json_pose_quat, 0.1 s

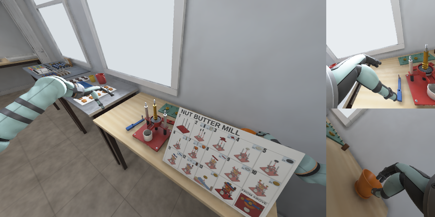R 520 -470 918, 56 0 -83, 83 -1 56, 26, tips 13 20 104, 20 58 106, 5 59 105. L 580 323 1108, 12 -50 -86, -98 7 -17, 81, tips 13 9 103, 20 -87 105, 5 -88 106. Base. Head 4 32. Camera 132 6 1414, 79 6 -61, 7 -100 -1
{"right": {"position": [0.520, -0.470, 0.918], "rotation": [0.207, 0.680, 0.672, 0.206], "gripper": 0.026, "thumb": [0.013, 0.020, 0.104], "index": [0.020, 0.058, 0.106], "middle": [0.005, 0.059, 0.105]}, "left": {"position": [0.580, 0.323, 1.108], "rotation": [0.127, 0.640, -0.721, 0.233], "gripper": 0.081, "thumb": [0.013, 0.009, 0.103], "index": [0.020, -0.087, 0.105], "middle": [0.005, -0.088, 0.106]}, "base": [0.000, 0.000, 0.000], "head": [0.067, 0.559]}

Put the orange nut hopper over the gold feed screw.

{"right": {"position": [0.520, -0.471, 0.919]}, "left": {"thumb": [0.012, 0.010, 0.103], "index": [0.020, -0.089, 0.105], "middle": [0.005, -0.089, 0.105]}, "head": [0.065, 0.560]}
